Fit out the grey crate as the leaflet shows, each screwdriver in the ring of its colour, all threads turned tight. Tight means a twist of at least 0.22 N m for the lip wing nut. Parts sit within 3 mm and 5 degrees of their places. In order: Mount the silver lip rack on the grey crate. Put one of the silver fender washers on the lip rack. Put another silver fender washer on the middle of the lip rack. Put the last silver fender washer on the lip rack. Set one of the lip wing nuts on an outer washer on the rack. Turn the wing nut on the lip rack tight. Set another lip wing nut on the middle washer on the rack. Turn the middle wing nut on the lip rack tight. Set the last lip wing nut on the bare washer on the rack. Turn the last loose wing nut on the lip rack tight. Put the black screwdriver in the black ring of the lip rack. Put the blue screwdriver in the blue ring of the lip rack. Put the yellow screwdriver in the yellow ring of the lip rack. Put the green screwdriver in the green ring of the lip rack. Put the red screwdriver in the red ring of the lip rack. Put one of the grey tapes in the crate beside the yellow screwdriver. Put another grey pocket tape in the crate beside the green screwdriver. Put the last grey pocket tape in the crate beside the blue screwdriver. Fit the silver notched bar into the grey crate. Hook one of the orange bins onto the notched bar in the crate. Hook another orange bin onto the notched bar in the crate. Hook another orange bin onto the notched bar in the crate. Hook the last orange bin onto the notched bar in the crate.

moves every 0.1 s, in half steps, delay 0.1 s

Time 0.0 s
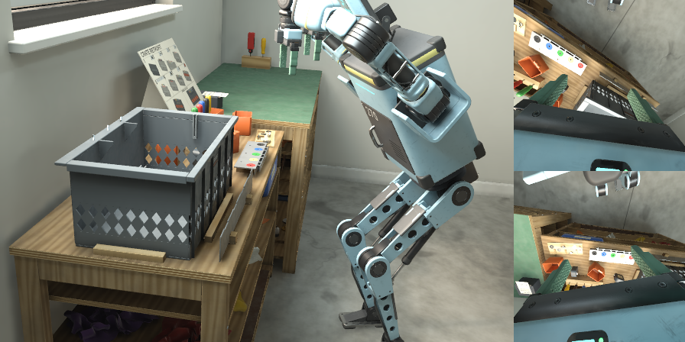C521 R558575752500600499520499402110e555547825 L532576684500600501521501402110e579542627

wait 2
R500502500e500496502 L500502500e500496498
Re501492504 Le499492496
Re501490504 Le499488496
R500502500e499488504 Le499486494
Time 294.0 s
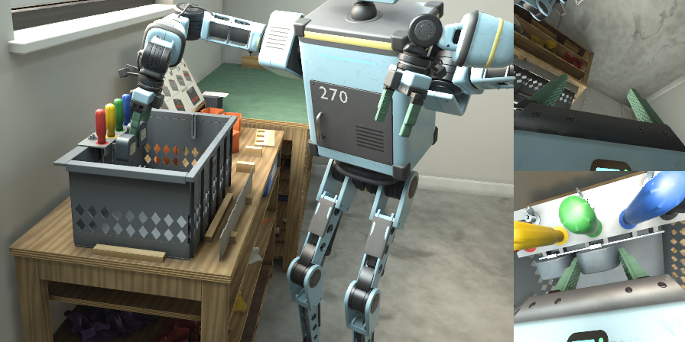C521 R426613622474596503517502599067e452544694 L584580548480598495524500403110e670538539

R498510500
R498510500
R498510500
R498510500
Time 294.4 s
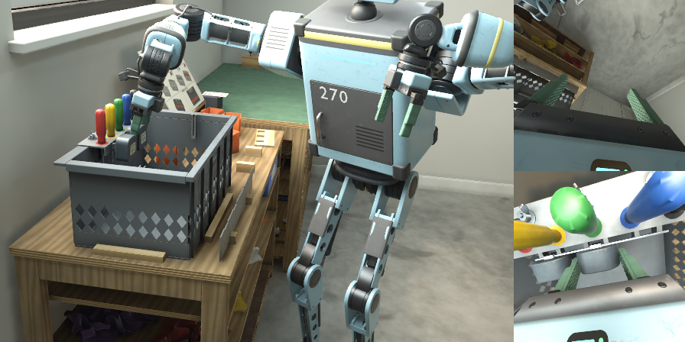C521 R426615622474596503517501599067e452544693 L584580548480598495524500403110e670538539

hold
R500498500
hold
hold
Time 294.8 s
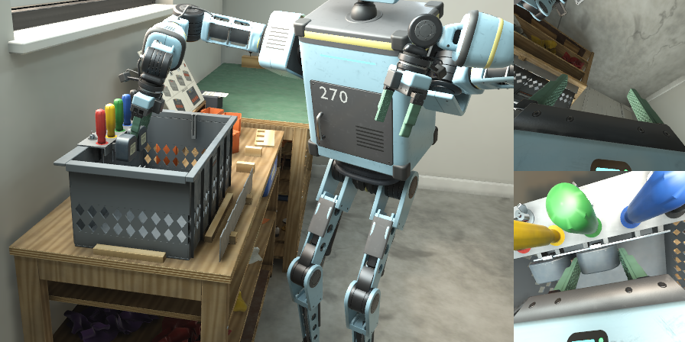C521 R426615622474596503517501599067e452544694 L584580548480598495524500403110e670538539

hold
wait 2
R498500500500500500510
R498500500500500500508
hold
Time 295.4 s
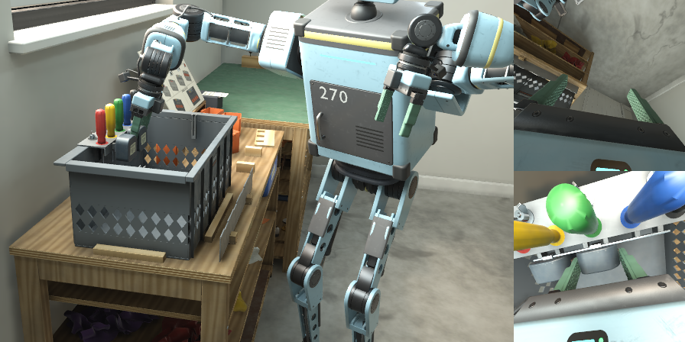C521 R426615622474596503517501599076e452544693 L584580548480598495524500403110e670538539

hold
R502496500
R510474501
R517448504
R521432523500504500500
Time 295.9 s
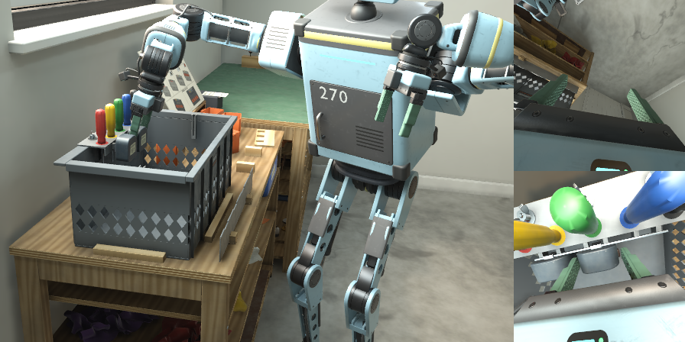C521 R427611622474596503517502599075e453542695 L584580548480598495524500403110e670538539

R528432549499510496510
R533450584499518492500
R535474614499524490500e518532609
R531492629496530486500
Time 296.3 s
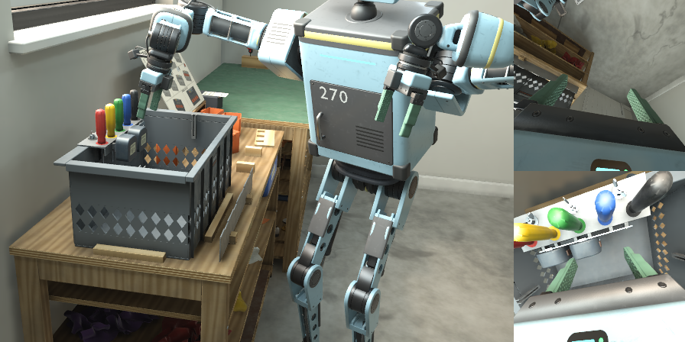C521 R434599635477597504526502597085e456543712 L584580548480598495524500403110e670538539

R523502632496532486500
R511506632496534486500
R500510629496534486500
R489510631494534487500
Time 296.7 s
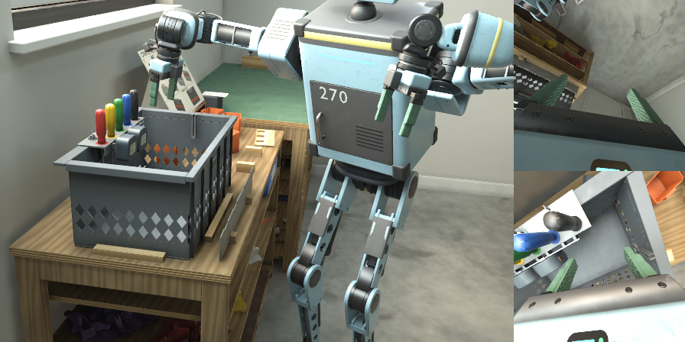C521 R438599663488599504548502588085e465559736 L584580548480598495524500403110e670538539

R478510630494532487500e564574574
R468512627495532489500e560556559
R459516624495530489500e555534549
R454530617493528491500e548510542
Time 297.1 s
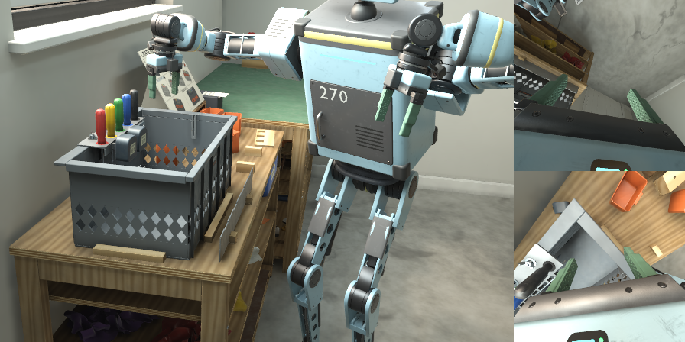C521 R433602690498600500567501574085e478572749 L584580548480598495524500403110e670538539

R450544609493526493500e541502535
R452570595495522495500
R456592578496516497500
R459610560498510498500
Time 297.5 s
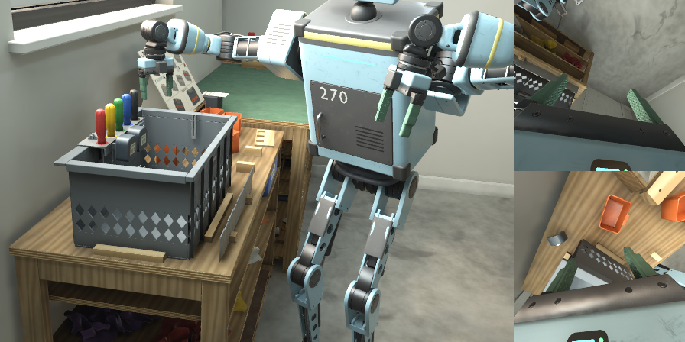C521 R423613712503600495579500561085e485574755 L584580548480598495524500403110e670538539

R459618544500506498500
R449618525
R437608508
R435586498
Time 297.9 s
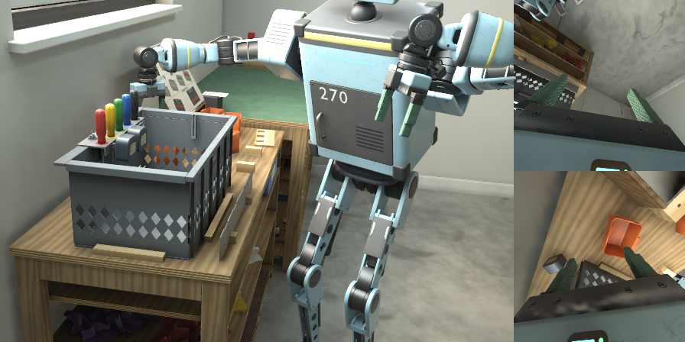C521 R414638719505600494581499558085e479573750 L584580548480598495524500403110e670538539

R441562493
R446546491e433442430
R455534494e434432422
R464522499
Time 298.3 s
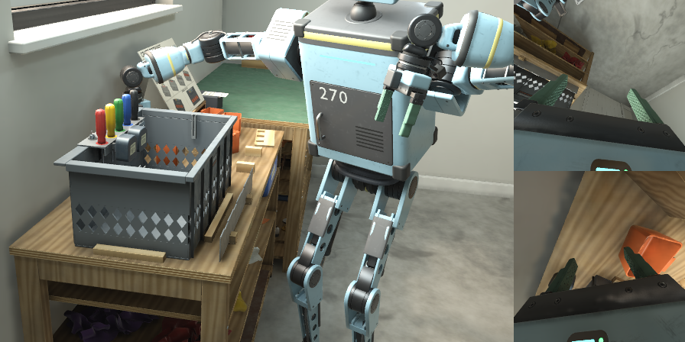C521 R402651717505600494581500558085e465562735 L584580548480598495524500403110e670537539

R480514501
hold
hold
R500498498
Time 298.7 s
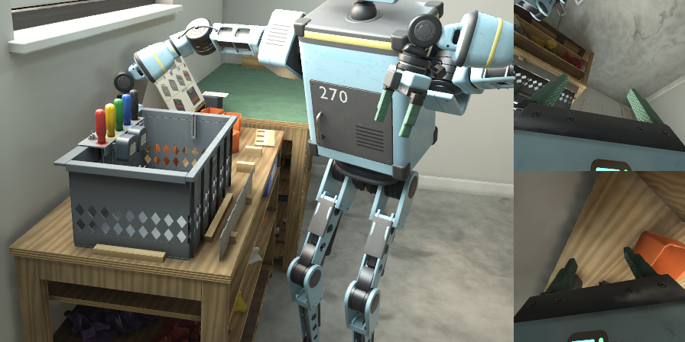C521 R398653718504600494581500558085e461559729 L584580548480598495524500403110e670538539

hold
hold
hold
R500500498
